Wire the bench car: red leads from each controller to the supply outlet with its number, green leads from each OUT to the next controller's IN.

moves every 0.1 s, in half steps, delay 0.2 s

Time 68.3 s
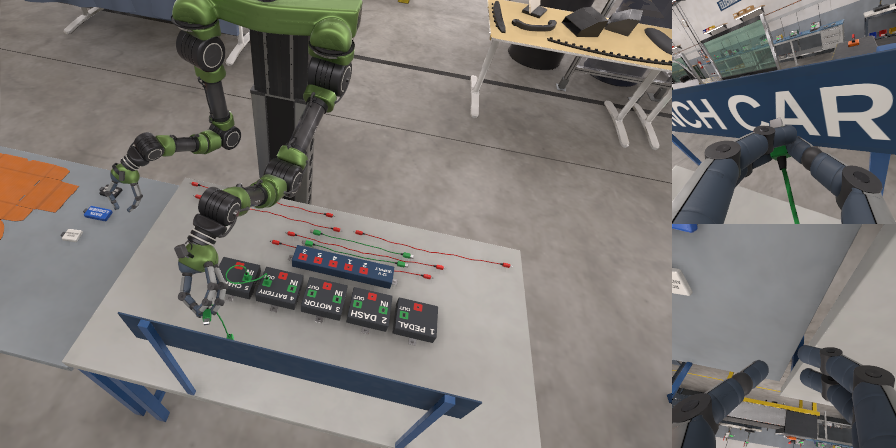C551 R334774480488581443598519506027t500477646i512521647m488521646e407764577 L445697347525527407409538486000t500510645i512502643m488484646e477717471

hold
hold
L506496503
hold
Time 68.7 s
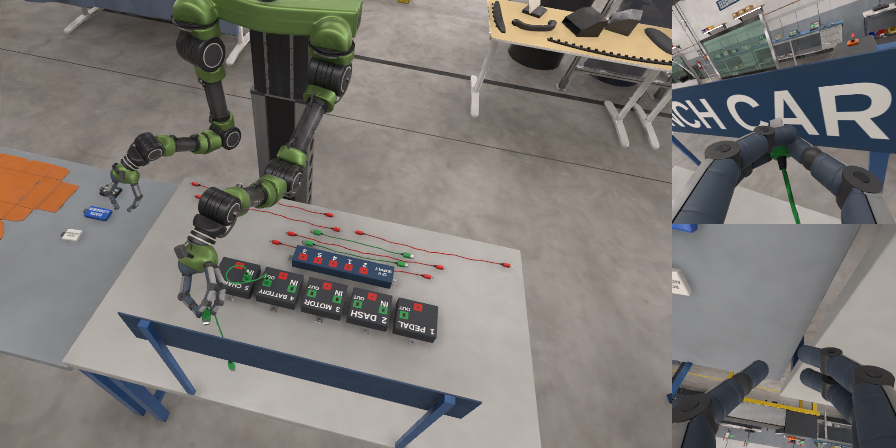C551 R334774480488581443598519506027t500477646i512521647m488521646e407764577 L445697347525528407408538487000t500510645i512502643m488484646e477717471

L506496503
hold
L504498503
hold
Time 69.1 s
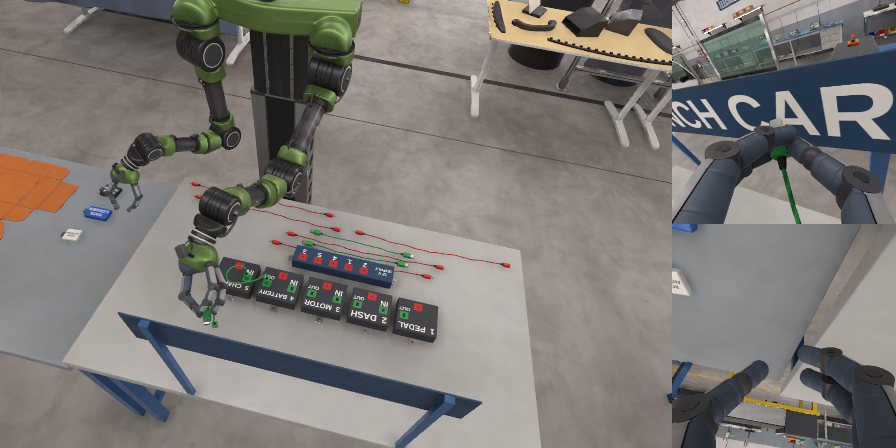C551 R334774480488581443598519506027t500477646i512521647m488521646e407764577 L445697347525527407408538487000t500510645i512502643m488484646e477717471

hold
hold
L502510502
L502526502
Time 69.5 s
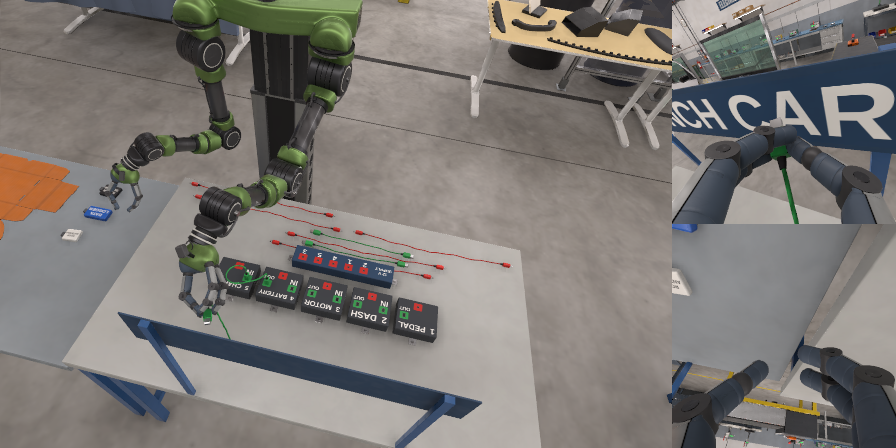C551 R334774480488581443598519506027t500477646i512521647m488521646e407764577 L446696347525527407408538487000t500510645i512502643m488484646e477717471

L504556503500500502500
L507582507501500506500
L513606517505498515500
L521616530509496526500
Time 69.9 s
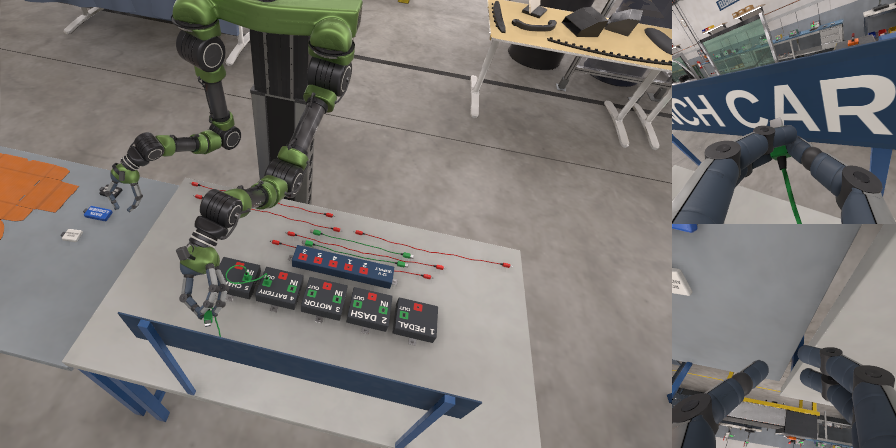C551 R334774480488581443598519506027t500477646i512521647m488521646e407764577 L446700347525527407408538487000t500510645i512502643m488484646e478718471

L529616542516492536500
L535604550521490541500
L540582555524488543500
L542560555526488546500
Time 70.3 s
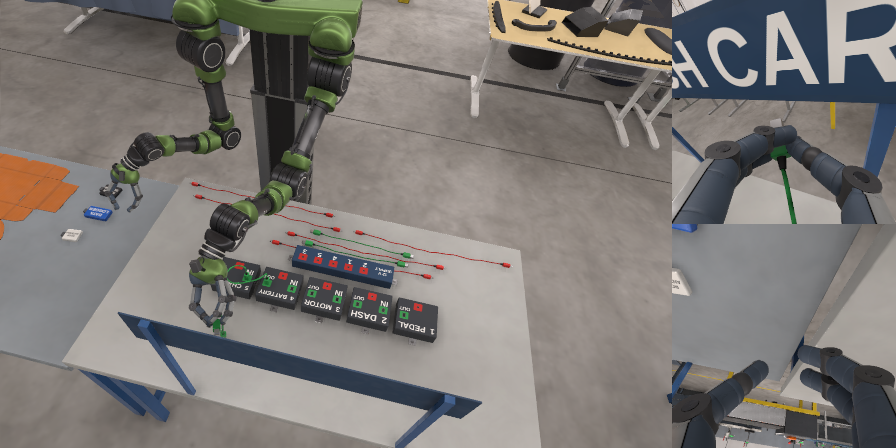C551 R334774480488581443598519506027t500477646i512521647m488521646e407764577 L448717350523534409405528486000t500510645i512502643m488484646e481728477

L542544557526488546500
L542536557528490544500
L542534557528490544500
L542534557530490543500
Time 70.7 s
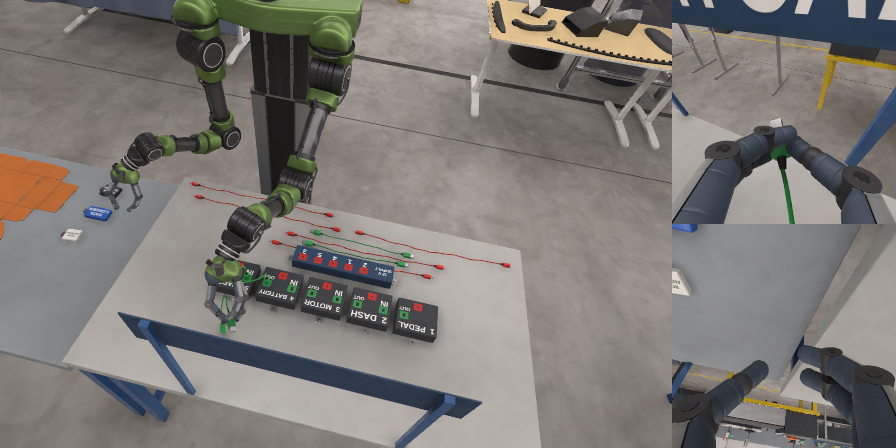C551 R334774480488581443598519506027t500477646i512521647m488521646e407764577 L453728358519550415402507483000t500510645i512502643m488484646e487736482

L544534555532488543500
L544536555533488541500
L544536555535488539500
L544538555536488537500
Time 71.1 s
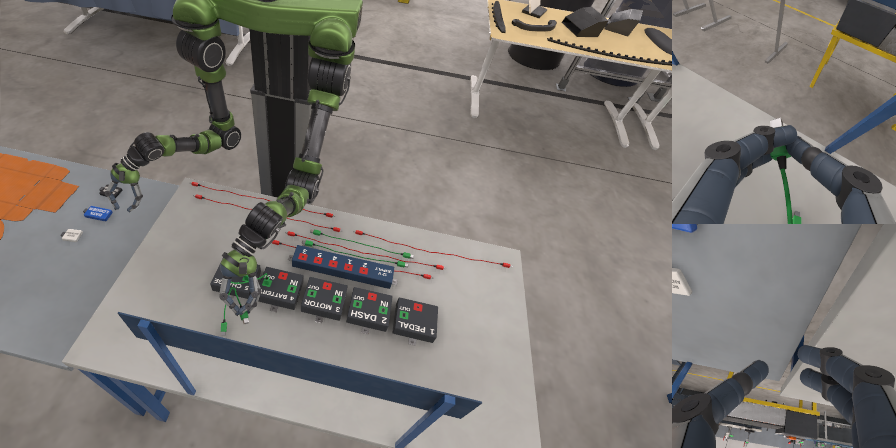C551 R334774480488581443598519506027t500477646i512521647m488521646e407764577 L459734367510566425403488477000t500510645i512502643m488484646e492741486

L544538555538488538500
L546538556538488536500
L544540555538488536500
L546540556538488534500
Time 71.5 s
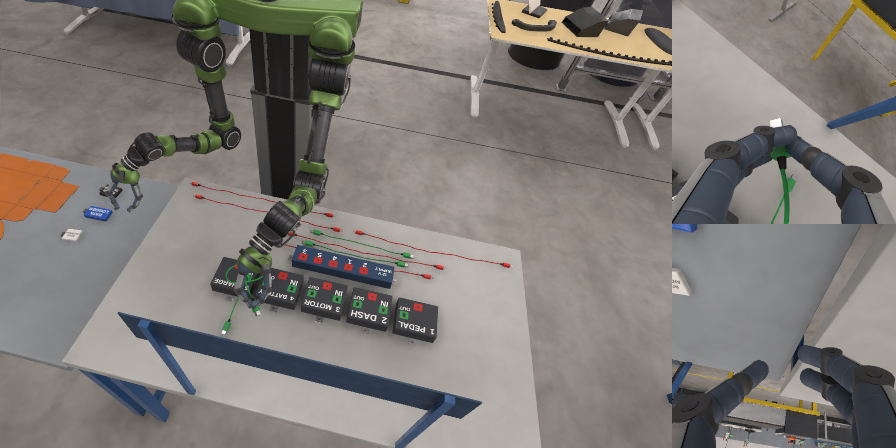C551 R334774480488581443598519506027t500477646i512521647m488521646e407764577 L466741375499579439409474467000t500510645i512502643m488484646e498744488

L545540553540488534500
L544540555541488532500
L543540553543488531500
L543540553543486531500
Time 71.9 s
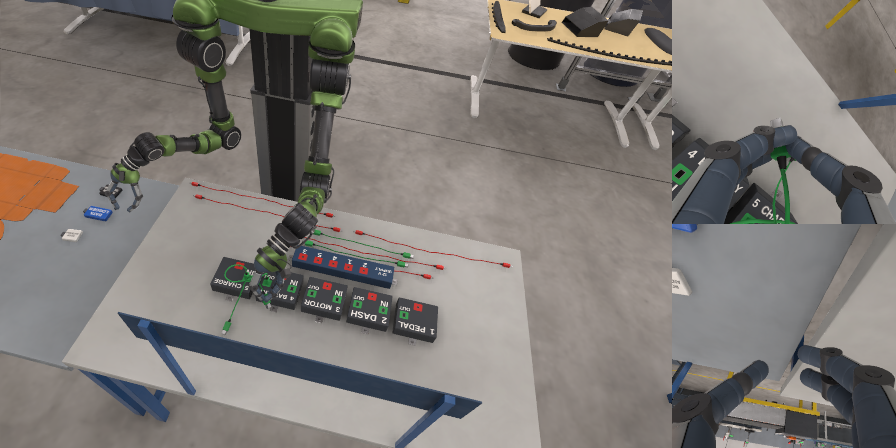C551 R334774480488581443598519506027t500477646i512521647m488521646e407764577 L472747384486588455417465456000t500510645i512502643m488484646e503747491

L543540553543486531500
L540540555543486529500
L540538555543488529500
L538538554543488529500
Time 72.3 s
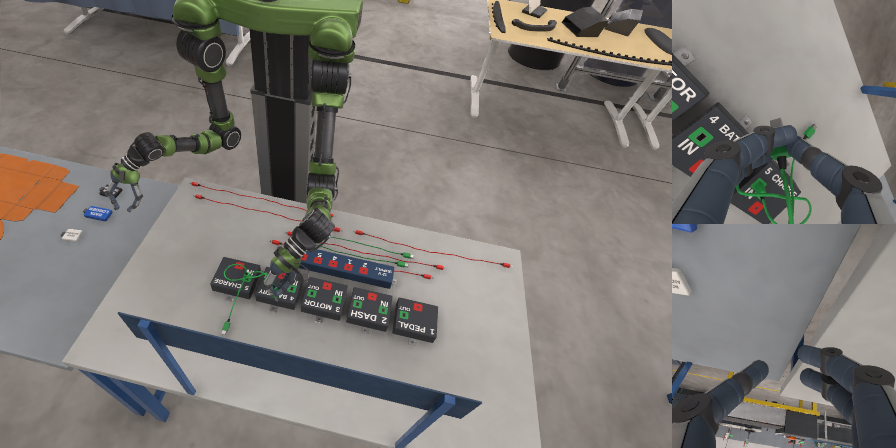C551 R334774480488581443598519506027t500477646i512521647m488521646e407764577 L478753391475593472426463444000t500510645i512502643m488484646e508748493

L537538552543488529500
L537538552546488527500
L535540552546488527500
L533546549544488525500
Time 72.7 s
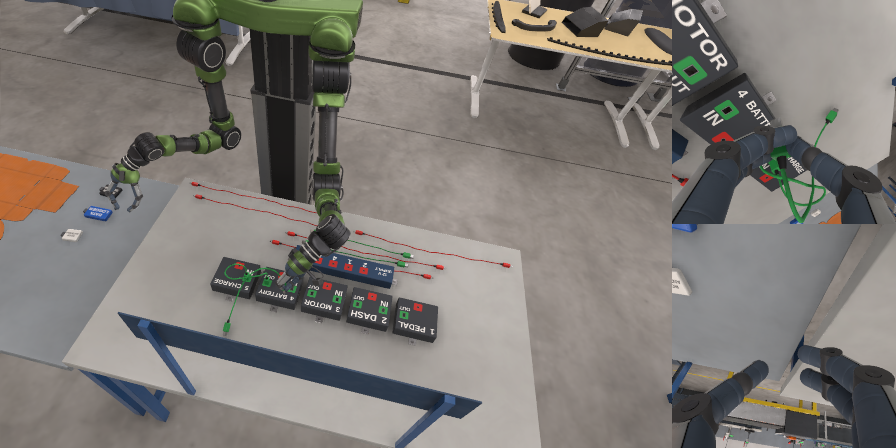C551 R334774480488581443598519506027t500477646i512521647m488521646e407764577 L484760401460592493437467430000t500510645i512502643m488484646e513750495

L529562542537490521500
L522572533529492518500
L512570523
L506556513
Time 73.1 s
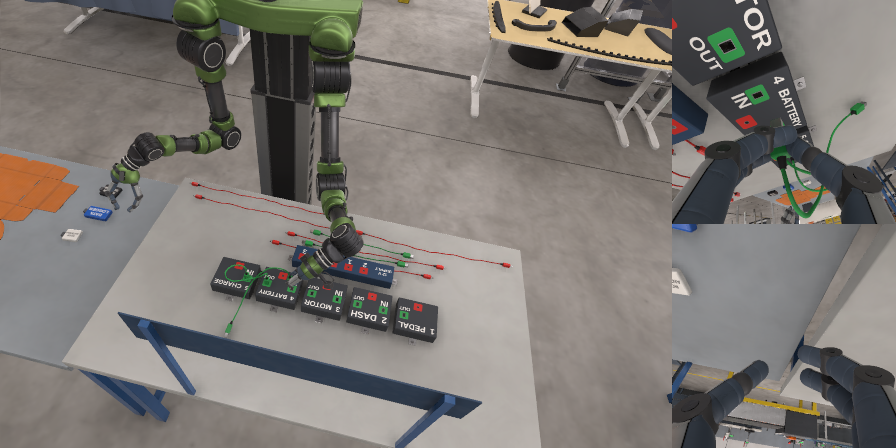C551 R334774480488581443598519506027t500477646i512521647m488521646e407764577 L489767408448585511445477419000t500510645i512502643m488484646e516751498

L503534507
Lm500521490
hold
hold
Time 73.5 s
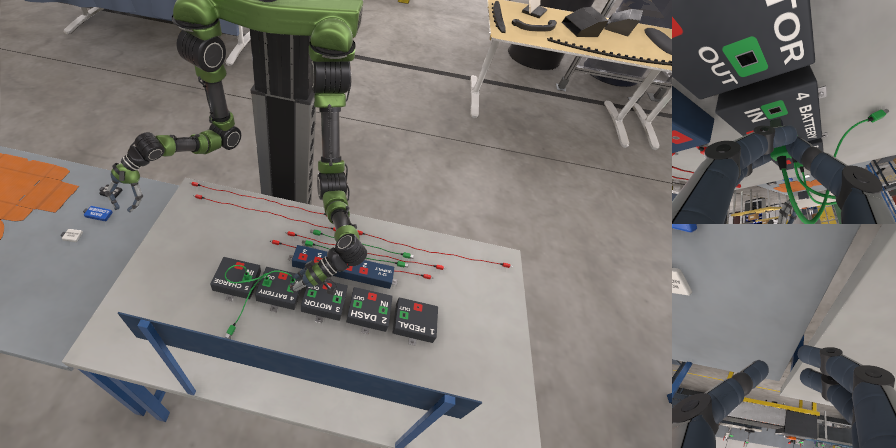C551 R334774480488581443598519506027t500477646i512521647m488521646e407764577 L490776411444581516448480417000t500510645i512502643m488484646e517752500

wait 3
L498498502
L496500501
hold
hold
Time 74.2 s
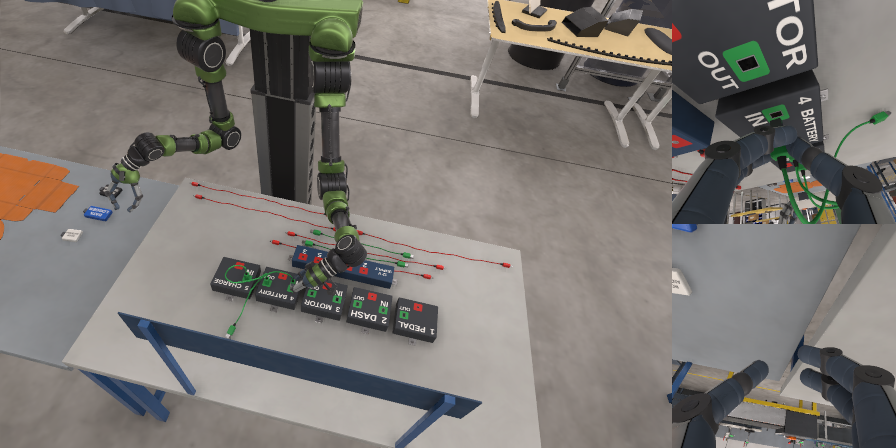C551 R334774480488581443598519506027t500477646i512521647m488521646e407764577 L490777411444581516448480417000t500510645i512502643m488484646e517753500

L500498502
hold
hold
L497504504496498497500
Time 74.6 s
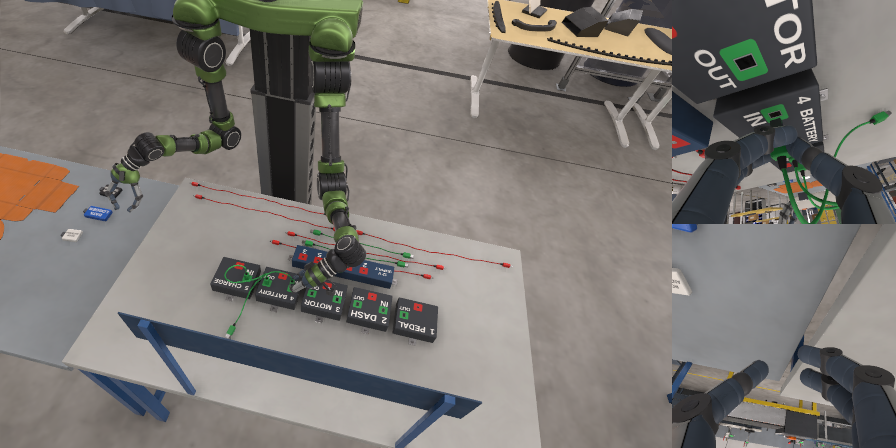C551 R334774480488581443598519506027t500477646i512521647m488521646e407764577 L490777411444581516448480417000t500510645i512502643m488484646e517753500

L495510507495496495500
L495514507
L497514506
L497514504
L500514502
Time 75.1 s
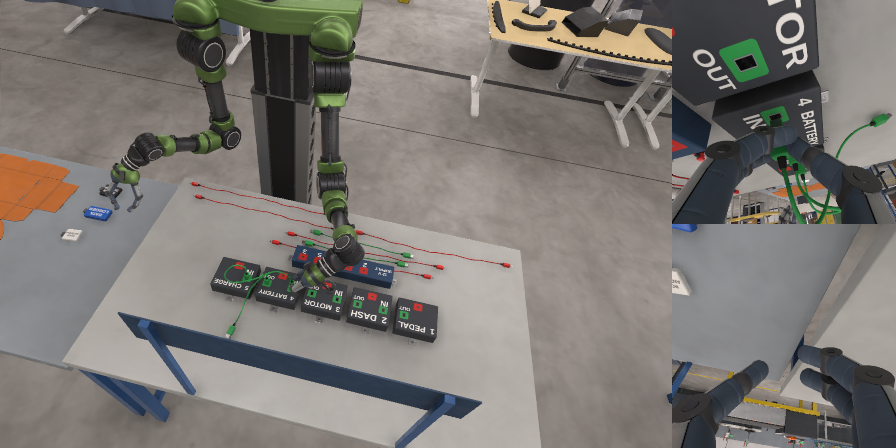C551 R334774480488581443598519506027t500477646i512521647m488521646e407764577 L489779411445582514449480416000t500510645i512502643m488484646e516754502

L500510502
hold
Lt500484493i500507496m500524488
Lt500480490i500510494m500526486
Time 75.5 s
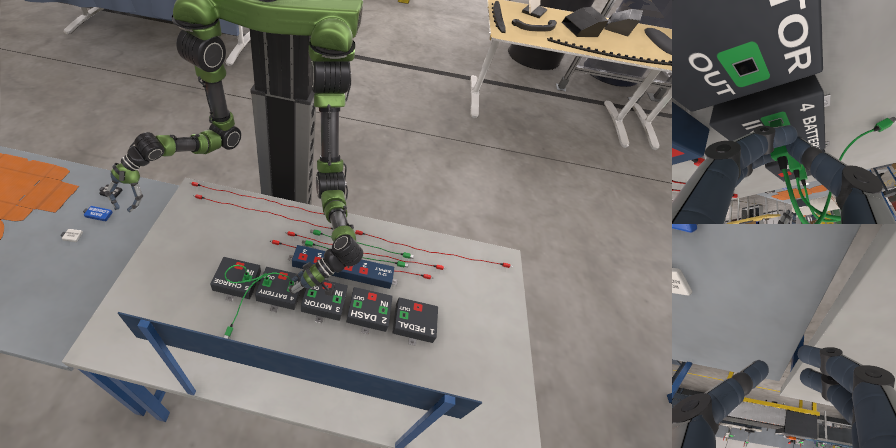C551 R334774480488581443598519506027t500477646i512521647m488521646e407764577 L489781411445583513449480416000t500510645i512502643m488485646e516754503

Lt500477487i500512492m500529484
Lt500474485i500514491m500531483
Lt500469480i500516488m500535479
L499506504498500498500t500470481i500516489
L499510504
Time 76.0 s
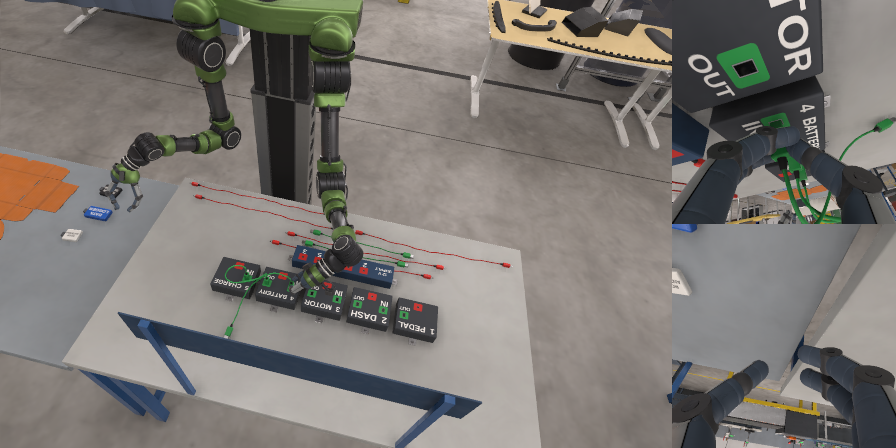C551 R334774480488581443598519506027t500477646i512521647m488521646e407764577 L489781411445583513449480416000t500510644i512505641m488485646e516754503

L497514504
L497518504
L497522504
L497520504
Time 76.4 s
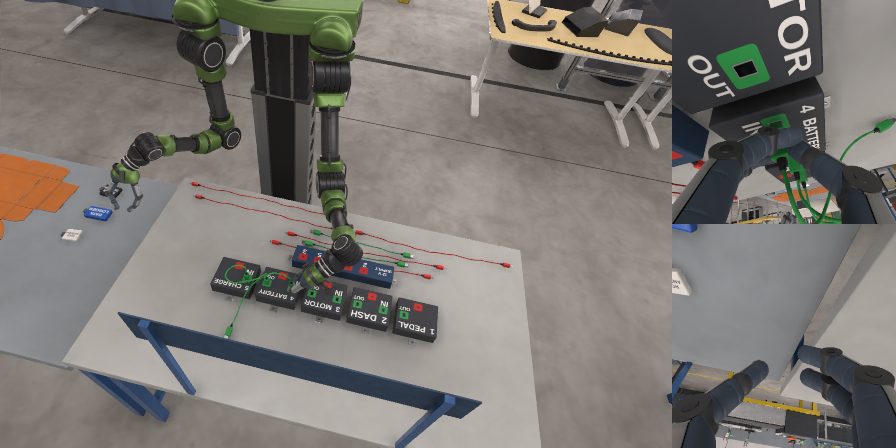C551 R334774480488581443598519506027t500477646i512521647m488521646e407764577 L489781411446583513449479417000t500509644i512506640m488485646e516754503

L497520504
hold
hold
hold
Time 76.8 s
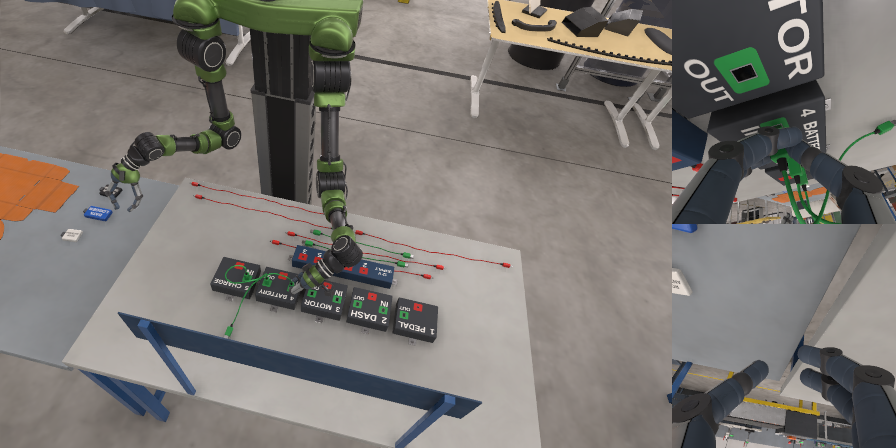C551 R334774480488581443598519506027t500477646i512521647m488521646e407764577 L489782411446583512449479417000t500509644i512506640m488485645e516754503

L499506504t500477487i500511493m500528486
L499496504t500492497i500504498m500510497
Lt500501500i500499500m500500501
L499494504t500502500i500498500m500498500
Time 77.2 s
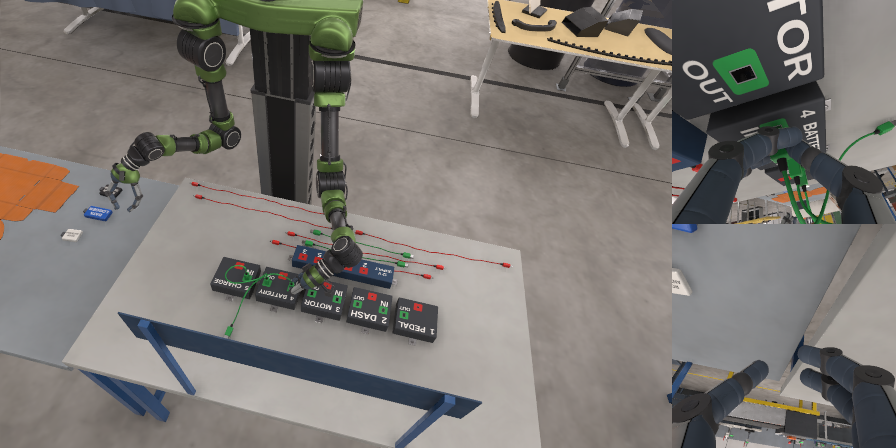C551 R334774480488581443598519506027t500477646i512521647m488521646e407764577 L489782411446583513449479417000t500509644i512506640m488485645e516754503

L499488504t500503500i500497500m500497500
L499482506
L499474506t500501500
L499474506t500501500i500493502
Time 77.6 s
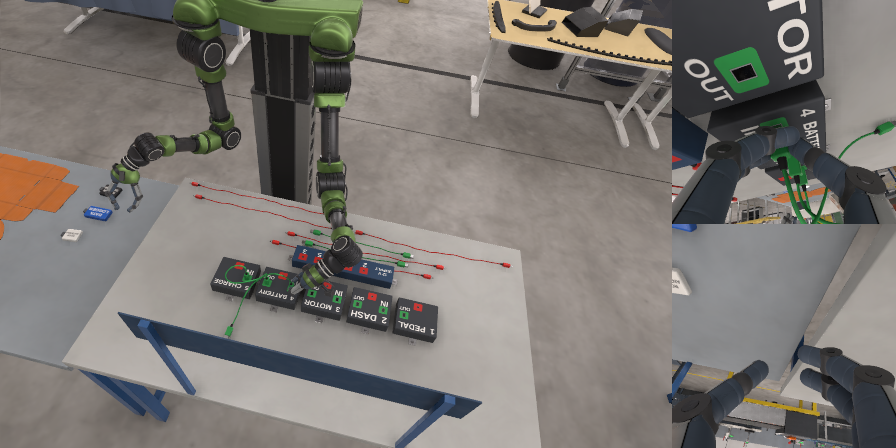C551 R334774480488581443598519506027t500477646i512521647m488521646e407764577 L489782411446583513449480416002t500512644i512504641m488482646e516754503

L499480504t500502500i500486503m500501500
Lt500502501i500485504m500503501
Li500486504m500504501
Lt500501501i500493503
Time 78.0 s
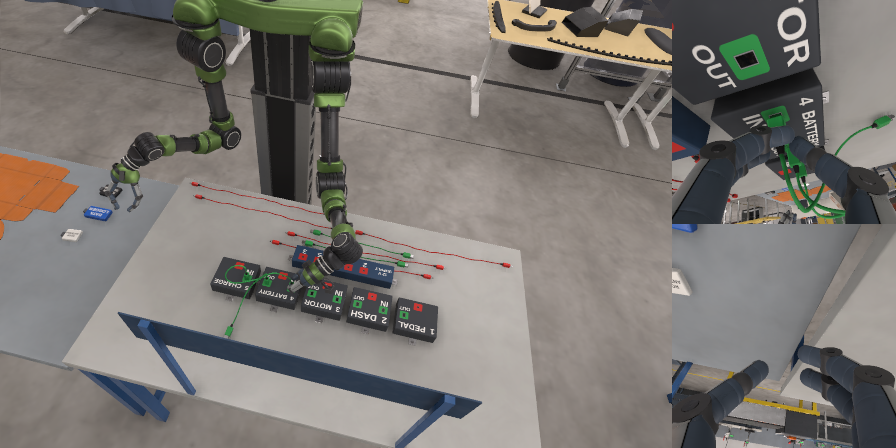C551 R334774480488581443598519506027t500477646i512521647m488521646e407764577 L489778412446583513449480416007t500514644i512498642m488481646e516754503

L500498502t500501500
Lt500501500i500499501
Lt500496500i500504500m500504500
Li500505500m500505500
Lt500495500i500505500m500505500
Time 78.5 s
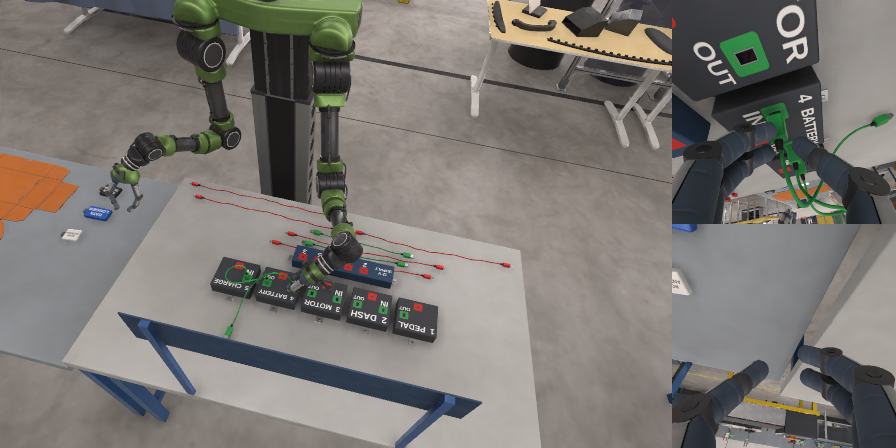C551 R334774480488581443598519506027t500477646i512521647m488521646e407764577 L489778412446583513449480416014t500516645i512485647m488485647e516754503

Lt500495500i500505500m500505500
Lt500495500i500505500m500506500
Lt500495500i500506500m500506500
Lt500499499i500502499m500501499
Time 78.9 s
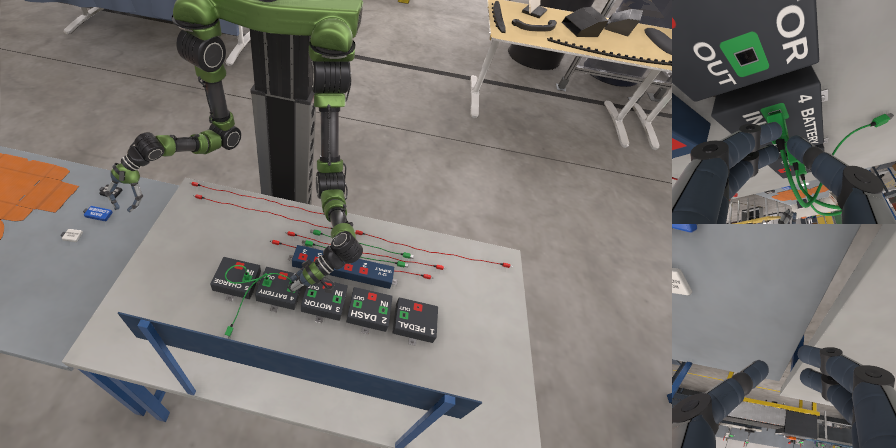C551 R334774480488581443598519506027t500477646i512521647m488521646e407764577 L489778412446583513449480416004t500511645i512490647m488489647e516754503

Lt500493497i500507497m500507497
Lt500487494i500511495m500511495
L498500502t500484492i500513494m500514494
L498502502t500486493i500511495
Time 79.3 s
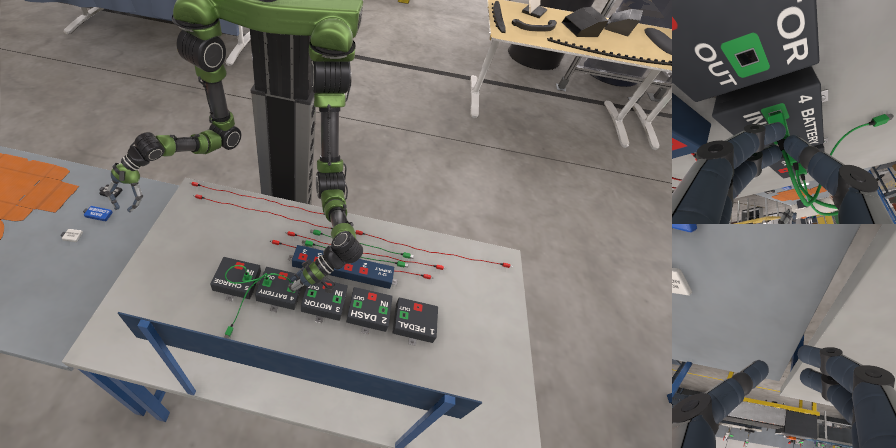C551 R334774480488581443598519506027t500477646i512521647m488521646e407764577 L489778412446583513449480416000t500508645i512493647m488492647e516754503

L498506502i500509496
L497508504
L497510504
hold
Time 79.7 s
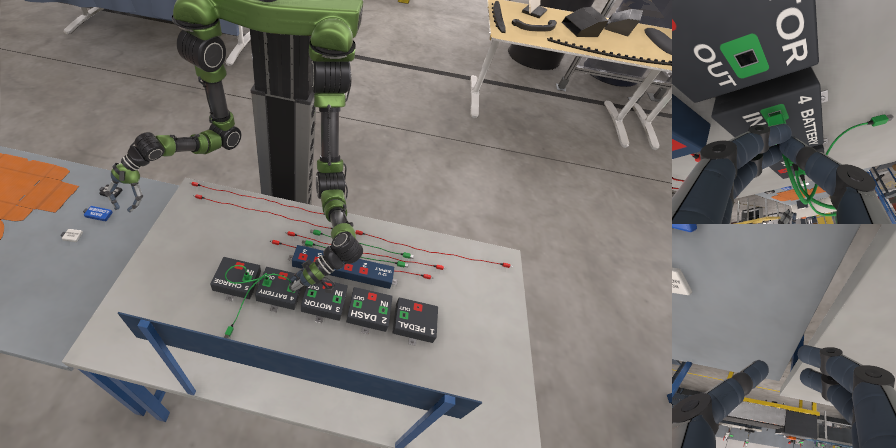C551 R334774480488581443598519506027t500477646i512521647m488521646e407764577 L489778411446583513449480416000t500505644i512498645m488492647e516754503

hold
hold
L499514504
L501518506
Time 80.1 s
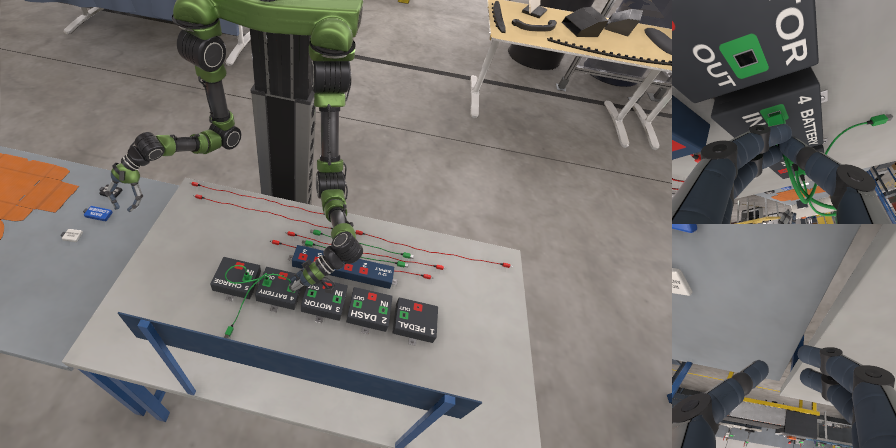C551 R334774480488581443598519506027t500477646i512521647m488521646e407764577 L489778411446583512449479417000t500505644i512498645m488492647e516754503

L501522506
L503528507
L501530506
L501534506
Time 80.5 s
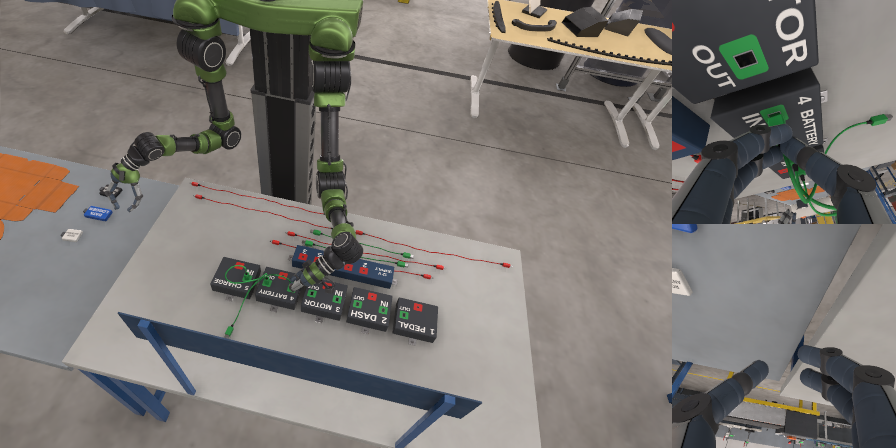C551 R334774480488581443598519506027t500477646i512521647m488521646e407764577 L489778411446583512449479417000t500506644i512498645m488493646e516754503

hold
hold
hold
hold
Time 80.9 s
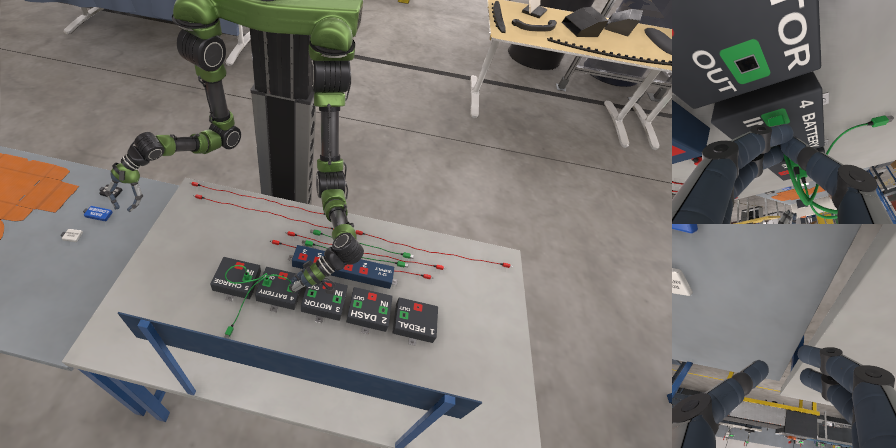C551 R334774481488581443598519506027t500477646i512521647m488521646e407764577 L489779412445583512449478417000t500506644i512499644m488493646e516754503

L499526504
L502526502
hold
L502524502i500506497m500512495
L500510502t500493497i500500499m500506497
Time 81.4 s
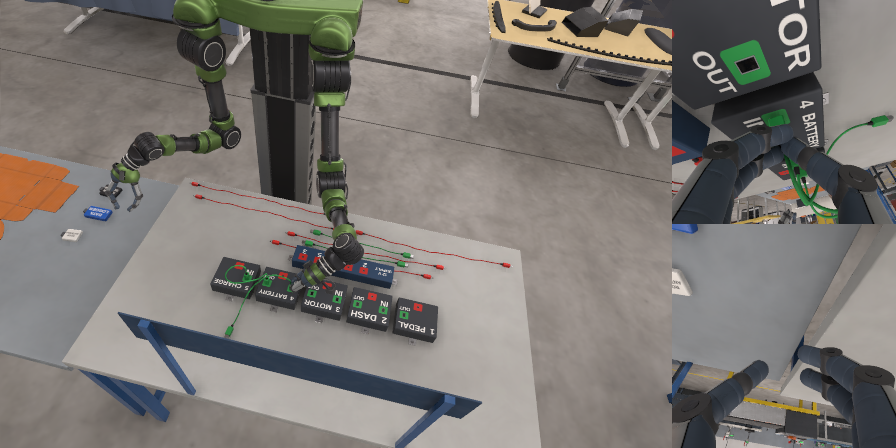C551 R334774481488581443598519506027t500477646i512521647m488521646e407764577 L489779411445583512449478417000t500506644i512499644m488493646e516754503

L500496502t500506500i500489501m500494500
L504484501500500498500t500515501i500481502m500487500
L510470500498500502500t500517502i500482502m500485501
L523446496m500485502
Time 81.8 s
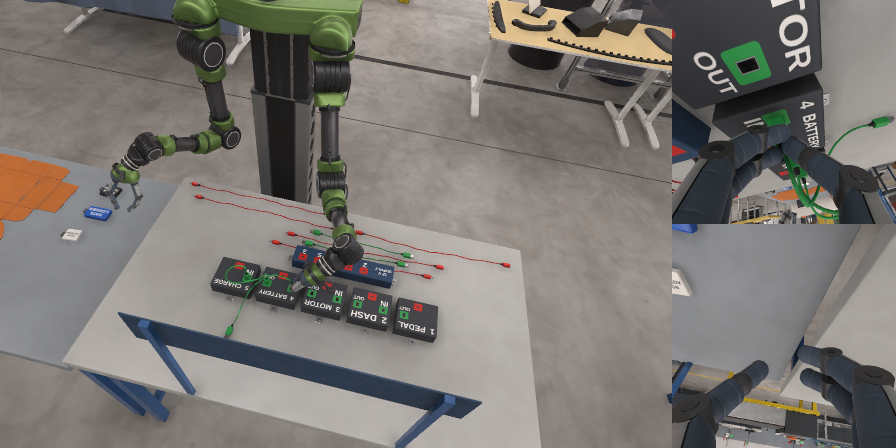C551 R334774480488581443598519506027t500477646i512521647m488521646e407764577 L489779411445583513449479417000t500508644i512494645m488492645e516754503

L531422496496500501500t500505501m500493501
L531410490491506496500t500501500m500499500
L523406484483512491500
L513410476476518485500
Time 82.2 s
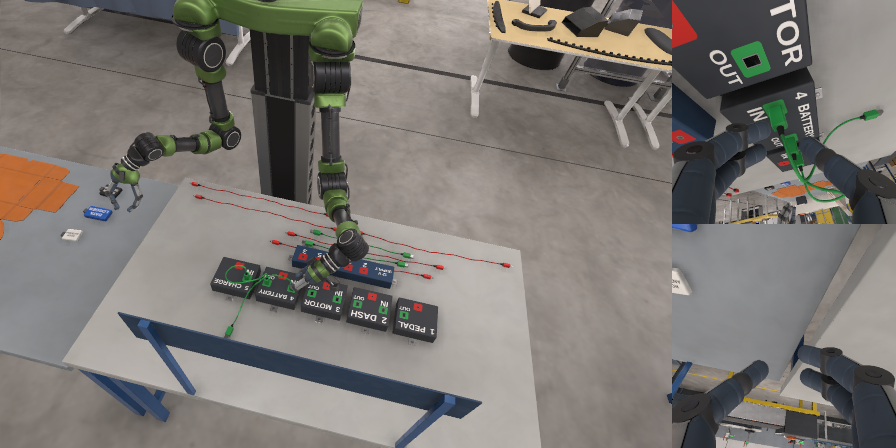C551 R334774480488581443598519506027t500477646i512521647m488521646e407764577 L493772411445583511449478417027t500523646i512479647m488477647e517753501

L503416474469524482500m500501500
L489436473465528479500
L478456475463528479500
L466480477463530479500
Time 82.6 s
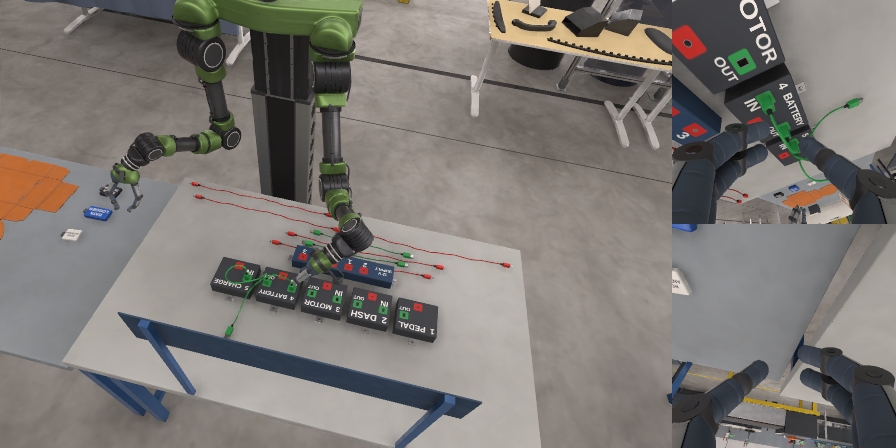C551 R334774480488581443598519506027t500477646i512521647m488521646e407764577 L495760407451587507442473423027t500522645i512479647m488478646e519750496

L459498480461530478500
L453508481461530478500
L451514480461530478500
L449516480461530478500
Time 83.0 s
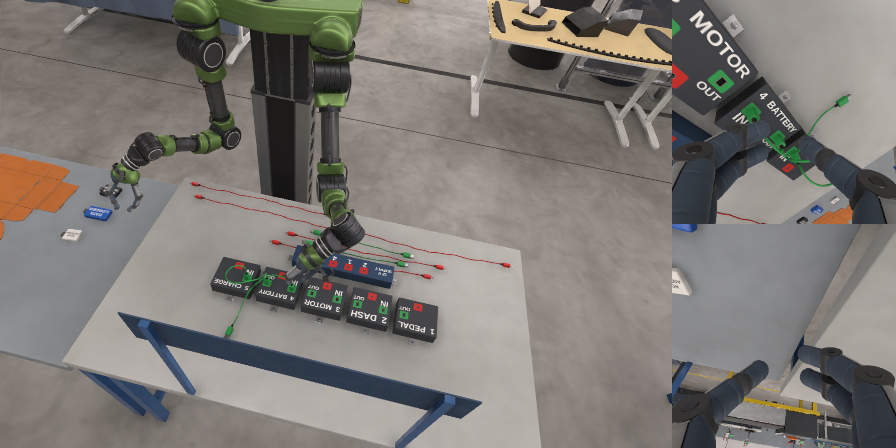C551 R334774480488581443598519506027t500477646i512521647m488521646e407764577 L491755403461592496427467439026t500522645i512479647m488479646e516748493

L448518482461530478500
L448518482461532478500
L448520482463532481500
L448520482463532481500
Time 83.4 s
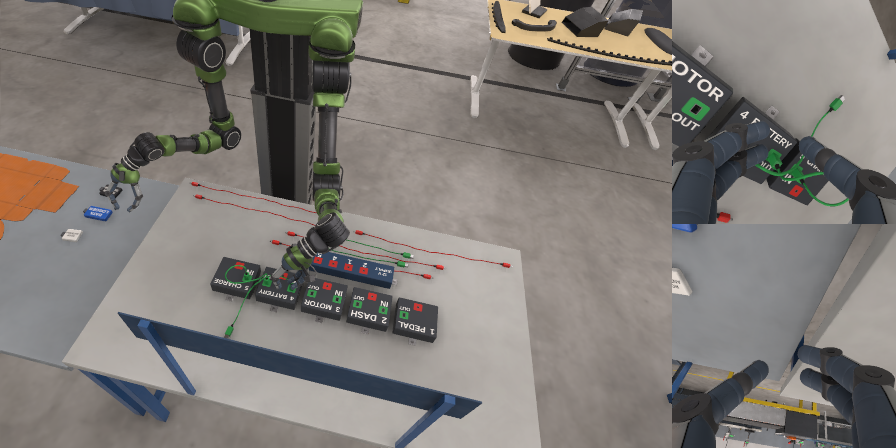C551 R334774480488581443598519506027t500477646i512521647m488521646e407764577 L483758399472594481414466462026t500522645i512479647m488479646e512749494

L448522482463532481500
L448520482463532479500
L447520482463532479500
L447520482463532479500
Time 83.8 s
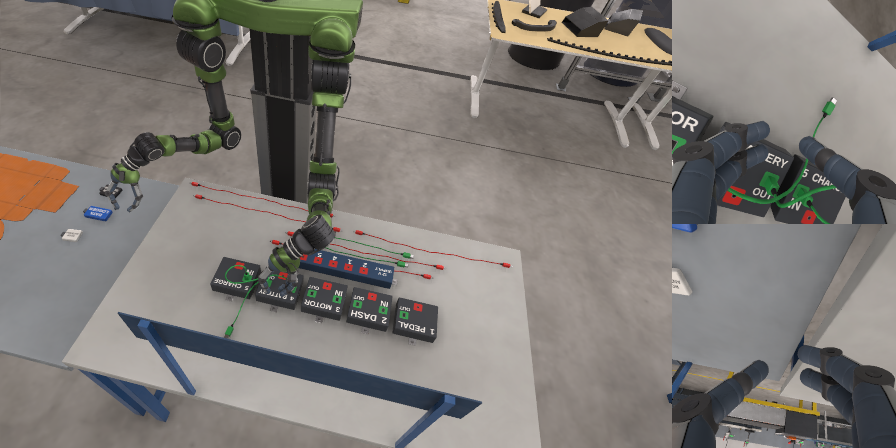C551 R334774480488581443598519506027t500477646i512521647m488521646e407764577 L476761396477592469407470480026t500522645i512479647m488479646e508750496

L447522482463532479500
L447522482463532479500
L448524482463534479500
L447524482465534479500
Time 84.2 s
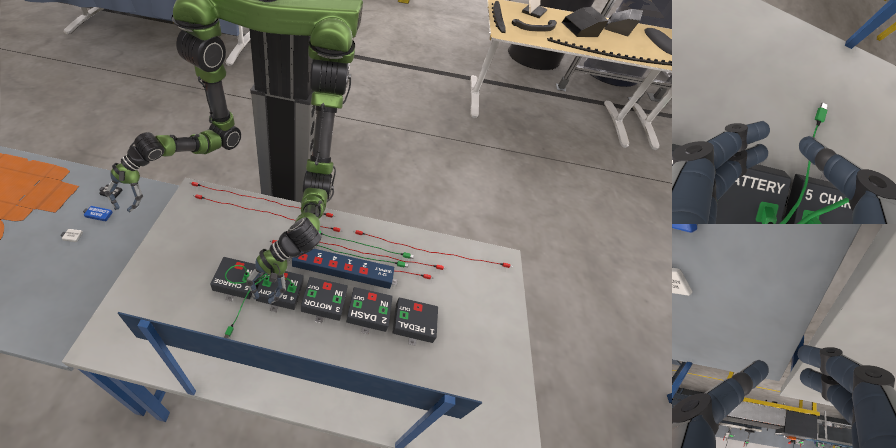C551 R334774480488581443598519506027t500477646i512521647m488521646e407764577 L467765392481587454402481504026t500522645i512479647m488479646e505751497

L447526482465534479500
L447524482465534479500
L447524482465534479500
L447524482465536479500
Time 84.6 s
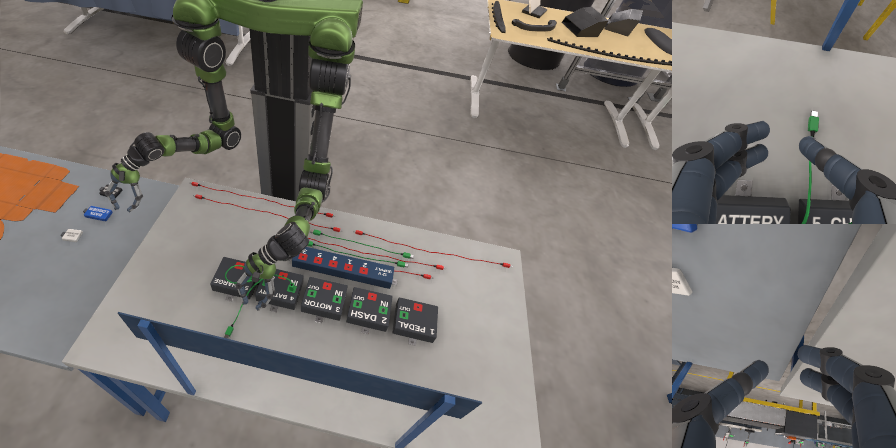C551 R334774480488581443598519506027t500477646i512521647m488521646e407764577 L459768388481579442403495524026t500522645i512479647m488479646e501751498

L447526482467536479500
L447526480467536479500
L449528480467536479500
L453534481471532482500
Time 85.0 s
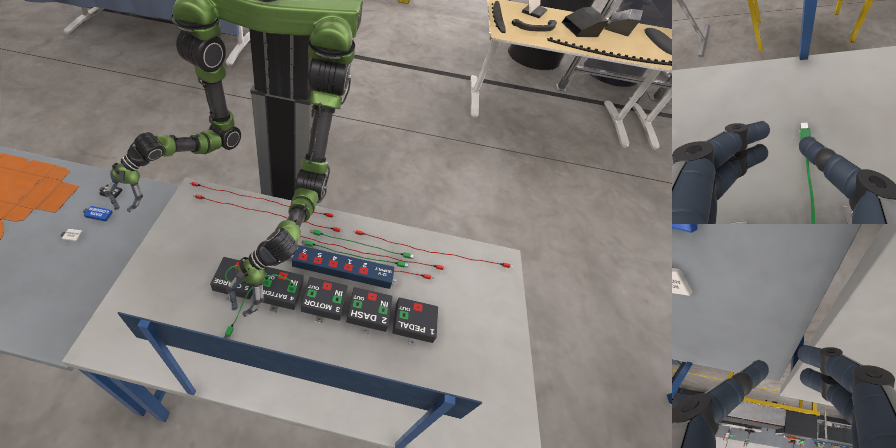C551 R334774480488581443598519506027t500477646i512521647m488521646e407764577 L451772385478570432410511541026t500522645i512479647m488479646e499751498

L460540484477528483500
L473540491484518489500
L487534495
L494522499
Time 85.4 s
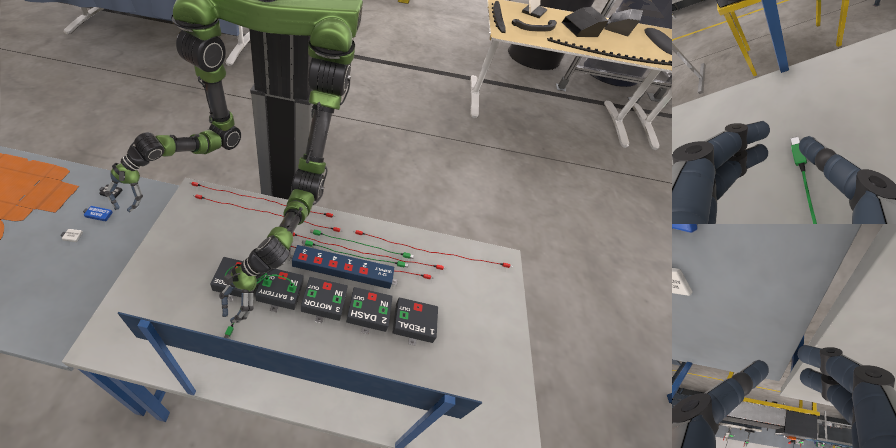C551 R334774480488581443598519506027t500477646i512521647m488521646e407764577 L443777381472562426419527553026t500522645i512479647m488479646e496749496

L500512502498502500500
hold
hold
hold
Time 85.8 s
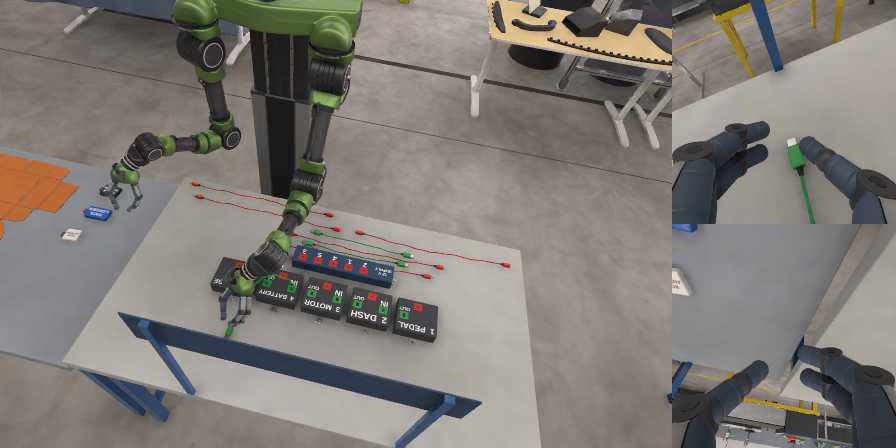C551 R334774480488581443598519506027t500477646i512521647m488521646e407764577 L442781381471560426421530554026t500522645i512479647m488479646e495749496

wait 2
L498518502500496500500
L494538501500492500500
L491556502500488500500
L491562502500488500500
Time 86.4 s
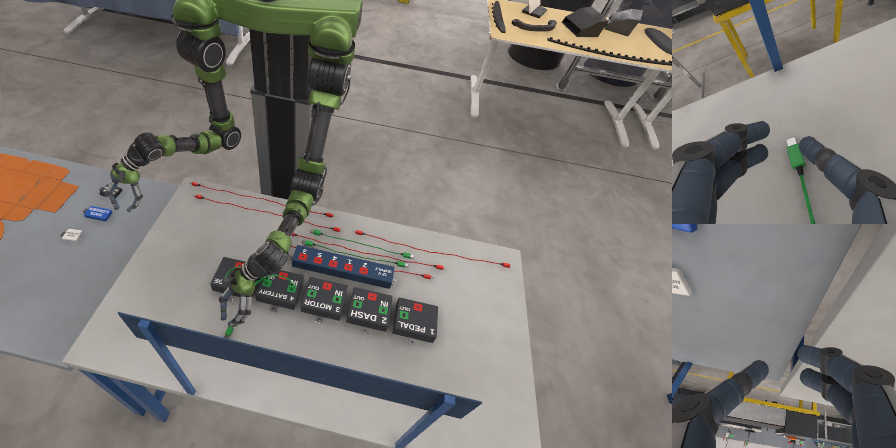C551 R334774480488581443598519506027t500477646i512521647m488521646e407764577 L442782381471560425421530554026t500522645i512479647m488479646e496749496

L495560503
L497552504t500496500i500504500m500504500
L500536502t500495500i500505500m500505500
L500522502t500495500
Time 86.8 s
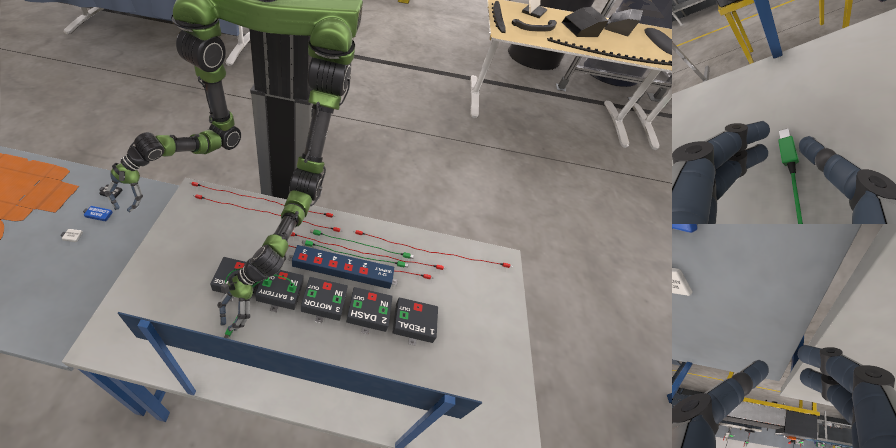C551 R334774480488581443598519506027t500477646i512521647m488521646e407764577 L441791381476560424418530550026t500522645i512479647m488479646e494750497

Lt500495500i500505500m500505500
L500504502t500495500i500505500m500505500
Lt500495500i500505500m500505500
Lt500499500i500505500m500501500
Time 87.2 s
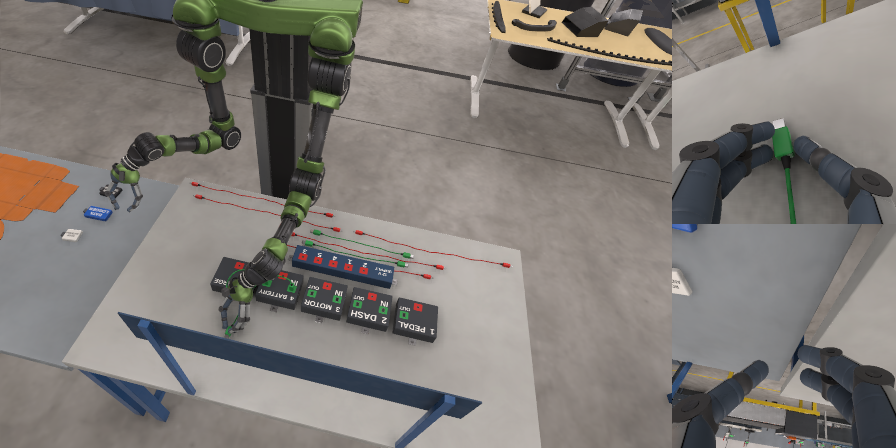C551 R334774480488581443598519506027t500477646i512521647m488521646e407764577 L441795381476560424418530549016t500517645i512484647m488484646e494750497

Lt500501500i500505500
Li500505500
Li500505500
Li500505500
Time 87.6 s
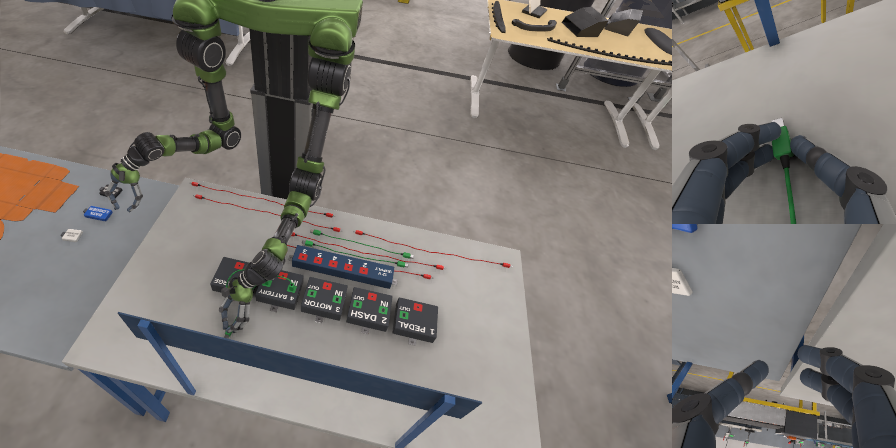C551 R334774480488581443598519506027t500477646i512521647m488521646e407764577 L440796381476560424418530549010t500515646i512489647m488485647e494750497

L502500502t500490496i500506497m500509497
Lt500481491i500512493m500516493
Lt500474486i500517490m500522490
Lt500482491i500509495m500519492
